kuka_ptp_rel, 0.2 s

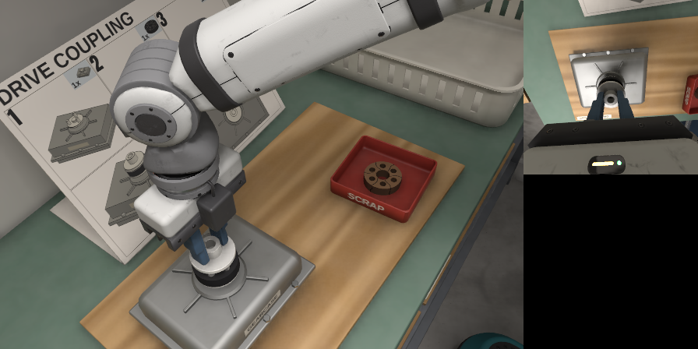R joints -35 29 88 0 63 34, 533 327 980, 0 0 -100, 1 -100 0, 23. Torso joints 435. Camera 253 501 1442, 48 -47 -74, -77 -63 -9

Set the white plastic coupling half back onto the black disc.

PTP_REL {A1 0.00, A2 0.45, A3 0.55, A4 0.00, A5 -0.99, A6 0.00}
GRIP(0.0)
